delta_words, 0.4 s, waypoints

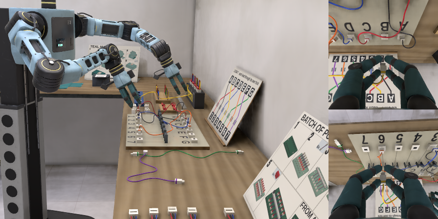R -111 345 1534, 49 87 3, -5 0 100, 3, tips 19 -10 131, 19 10 131, -19 13 132, -19 -13 132. L 93 340 1807, 50 87 3, -6 0 100, 3, tips 19 10 131, 19 -10 131, -19 -13 132, -19 13 132. Base. Camera 509, 1 24 97, 100 -3 0

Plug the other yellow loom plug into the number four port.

R right 0t500500500i500500500m500463475r500537475 L right 0 open 1i500499500m500537475r500463475 B499505499
